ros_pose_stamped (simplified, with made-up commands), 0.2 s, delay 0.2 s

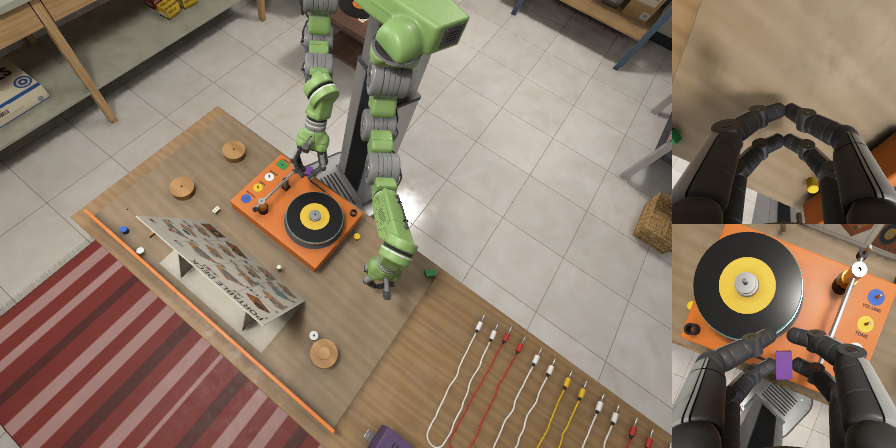R 372 265 178, 30 30 -91, 71 -71 0, 9, tips 18 -15 145, 18 11 144, -18 15 146, -18 -16 146. L 331 639 75, 1 0 -100, 83 -55 0, 0, tips 18 7 146, 18 -6 146, -18 -6 146, -18 6 146. Base. Camera 682 797 1114, -29 -33 -90, -86 50 10
right_pose: {position: {x: 0.3718, y: 0.2652, z: 0.1779}, orientation: {x: -0.902, y: -0.373, z: -0.201, w: 0.080}}
right_gripper: {position: 0.0092}
right_thumb: {thumb_x: 0.0184, thumb_y: -0.0145, thumb_z: 0.1447}
right_index: {index_x: 0.0184, index_y: 0.0107, index_z: 0.1438}
right_middle: {middle_x: -0.0184, middle_y: 0.0151, middle_z: 0.1458}
right_ring: {ring_x: -0.0184, ring_y: -0.0159, ring_z: 0.1458}
left_pose: {position: {x: 0.3315, y: 0.6388, z: 0.0751}, orientation: {x: 0.881, y: 0.473, z: 0.002, w: 0.001}}
left_gripper: {position: 0.0000}
left_thumb: {thumb_x: 0.0182, thumb_y: 0.0068, thumb_z: 0.1461}
left_index: {index_x: 0.0184, index_y: -0.0063, index_z: 0.1463}
left_middle: {middle_x: -0.0184, middle_y: -0.0064, middle_z: 0.1458}
left_ring: {ring_x: -0.0184, ring_y: 0.0065, ring_z: 0.1460}
base: {forward: 0.0000, left: 0.0000, turn_left: 0.000}

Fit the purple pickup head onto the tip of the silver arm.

right_pose: {position: {x: 0.3724, y: 0.2649, z: 0.1779}, orientation: {x: -0.902, y: -0.373, z: -0.201, w: 0.081}}
right_gripper: {position: 0.0000}
right_thumb: {thumb_x: 0.0184, thumb_y: 0.0006, thumb_z: 0.1381}
right_index: {index_x: 0.0184, index_y: -0.0084, index_z: 0.1336}
right_middle: {middle_x: -0.0184, middle_y: -0.0099, middle_z: 0.1338}
right_ring: {ring_x: -0.0184, ring_y: 0.0091, ring_z: 0.1338}
left_pose: {position: {x: 0.3320, y: 0.6386, z: 0.0751}, orientation: {x: 0.881, y: 0.473, z: 0.002, w: 0.001}}
left_gripper: {position: 0.0005}
left_thumb: {thumb_x: 0.0182, thumb_y: 0.0040, thumb_z: 0.1447}
left_index: {index_x: 0.0184, index_y: -0.0032, index_z: 0.1452}
left_middle: {middle_x: -0.0184, middle_y: -0.0035, middle_z: 0.1441}
left_ring: {ring_x: -0.0184, ring_y: 0.0030, ring_z: 0.1442}
base: {forward: -0.0094, left: 0.0127, turn_left: -0.050}
